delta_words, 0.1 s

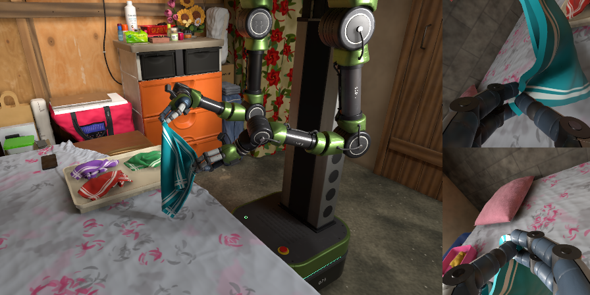R -195 356 1005, -36 31 -88, -78 41 46, 0, tips 0 -5 145, 12 3 147, -12 4 147. L -78 476 889, -92 30 -26, 10 81 58, 0, tips 0 6 145, 12 -3 147, -12 -2 147. Base. Camera 1192, 0 41 91, 100 0 0

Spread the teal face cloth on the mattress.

R right 6 down 9 away 4 tipnear 3 cw 4 tipright 11t500528482i500476487m500476487 L right 8 up 7 near 9 tipnear 4 cw 2 tipright 2t500473483i500523487m500523486 B500500500
